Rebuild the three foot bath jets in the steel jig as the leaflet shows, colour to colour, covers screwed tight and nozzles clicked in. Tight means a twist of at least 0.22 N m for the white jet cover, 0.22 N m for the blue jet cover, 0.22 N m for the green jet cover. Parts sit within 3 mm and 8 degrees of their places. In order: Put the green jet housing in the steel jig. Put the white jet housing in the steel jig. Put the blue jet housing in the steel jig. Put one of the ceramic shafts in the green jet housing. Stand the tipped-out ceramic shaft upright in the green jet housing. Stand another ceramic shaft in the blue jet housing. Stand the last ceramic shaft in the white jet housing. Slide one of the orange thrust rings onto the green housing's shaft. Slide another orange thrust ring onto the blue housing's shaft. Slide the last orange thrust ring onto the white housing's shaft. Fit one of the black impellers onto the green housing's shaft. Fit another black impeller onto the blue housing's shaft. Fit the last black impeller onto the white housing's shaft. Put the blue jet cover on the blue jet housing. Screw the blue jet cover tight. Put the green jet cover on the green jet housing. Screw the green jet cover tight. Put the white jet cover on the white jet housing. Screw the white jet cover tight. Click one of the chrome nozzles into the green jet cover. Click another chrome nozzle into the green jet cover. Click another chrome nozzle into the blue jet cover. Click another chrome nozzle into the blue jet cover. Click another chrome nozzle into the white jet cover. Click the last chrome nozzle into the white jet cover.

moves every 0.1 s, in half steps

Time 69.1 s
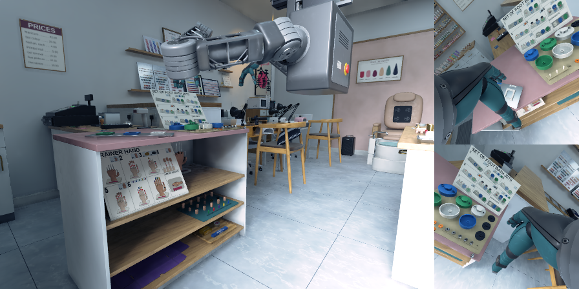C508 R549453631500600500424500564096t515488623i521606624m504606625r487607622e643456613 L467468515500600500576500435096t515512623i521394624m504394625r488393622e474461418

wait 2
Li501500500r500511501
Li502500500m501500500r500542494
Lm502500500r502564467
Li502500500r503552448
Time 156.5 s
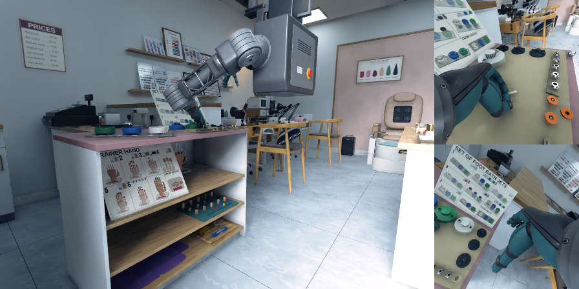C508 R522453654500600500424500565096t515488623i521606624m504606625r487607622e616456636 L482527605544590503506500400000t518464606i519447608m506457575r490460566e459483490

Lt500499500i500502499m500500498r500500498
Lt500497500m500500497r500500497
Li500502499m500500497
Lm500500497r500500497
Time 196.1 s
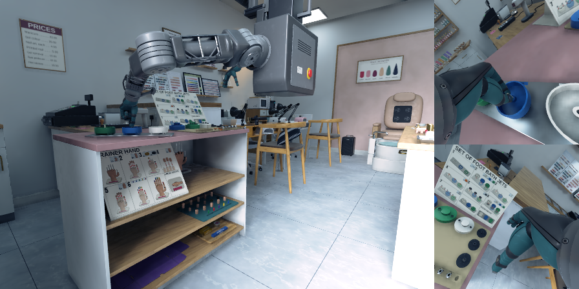C508 R522453654500600500424500565096t515488623i521606624m504606625r487607622e616456636 L397514520498600505570505429000t515461625i516445626m507456568r490459560e456457420

hold
Lt501497499i501504499
Lt499500500i500501500
Lt500502500i500498500
Lt500504500i499496500
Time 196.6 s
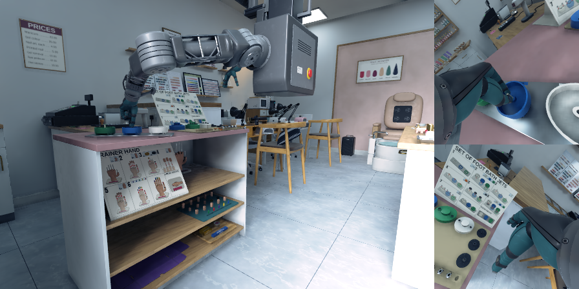C508 R522453654500600500424500565096t515488623i521606624m504606625r487607622e616456636 L397514520498600505570505429000t515463625i516444626m507456568r490459560e456457420

Lt501510499i499489499m500500502r500500502
Lt500511499i499489499m500501503r500501504
Lt500508499i499493499m500500505r500501504
Lt500503500m500501503r500501504
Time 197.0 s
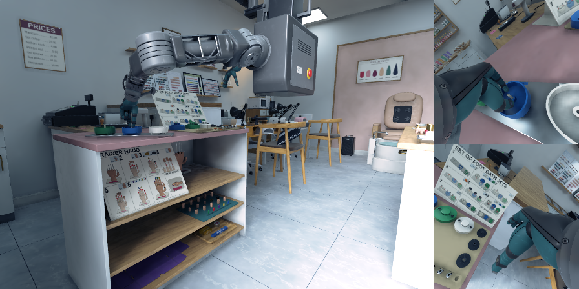C508 R522453654500600500424500565096t515488623i521606624m504606625r487607622e616456636 L397514520498600505570505429013t515473624i515433625m507457572r490460564e456457420

Lm499500502
Lm499500502
L500492500
L500480500m500499501
L505466504
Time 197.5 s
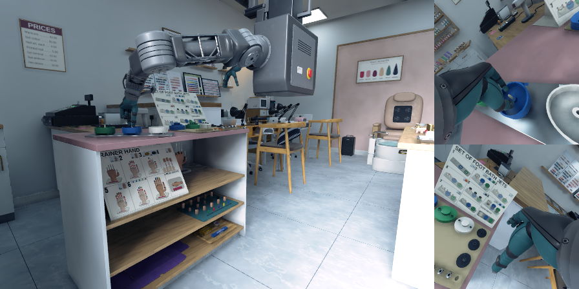C508 R522453654500600500424500565096t515488623i521606624m504606625r487607622e616456636 L397512520498600505570505429013t515473624i515433625m506457574r490460566e456457420

L517454512
L539454524
L561466539498500499500
L581480551
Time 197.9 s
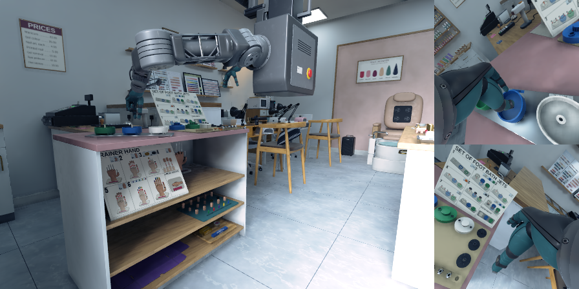C508 R522453654500600500424500565096t515488623i521606624m504606625r487607622e616456636 L405503525498600505570505429014t515473624i515433625m506456574r490460566e455456420

L589488558
L593494559498500499500
L593498559e483520543
L593500559498500499500
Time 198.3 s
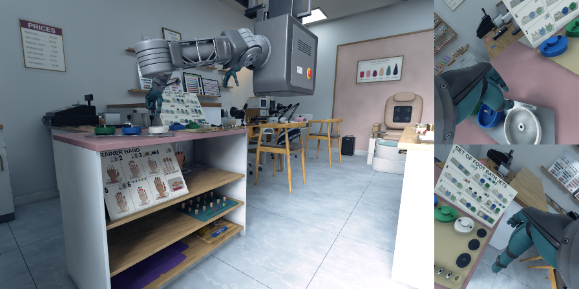C508 R522453654500600500424500565096t515488623i521606624m504606625r487607622e616456636 L425501537498600504570504429014t515473624i515433625m506456574r490460566e452460427

L591502559
L593502559498500499500
L593500557497500497500
L593500557
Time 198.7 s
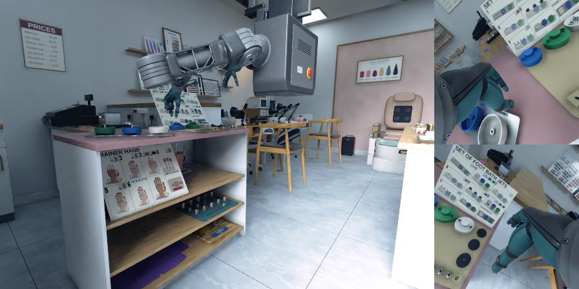C508 R522453654500600500424500565096t515488623i521606624m504606625r487607622e616456636 L445502550499600502570502429014t515473624i515433625m506456574r490460566e449467441

L593502559498500499500e491528587
L593502559498500499500
L593502557
L590504556498500499500
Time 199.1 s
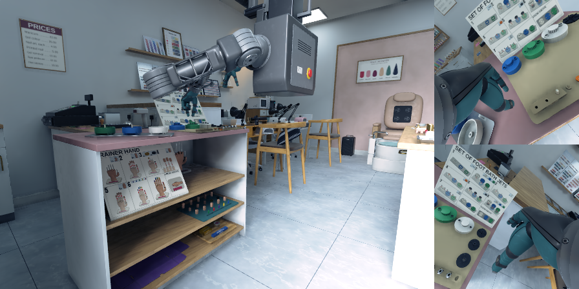C508 R522453654500600500424500565096t515488623i521606624m504606625r487607622e616456636 L465502562500600501570501429014t515473624i515433625m506456574r490460566e448474462

L581510551
L570514544e515516574
L560520537
L544526526
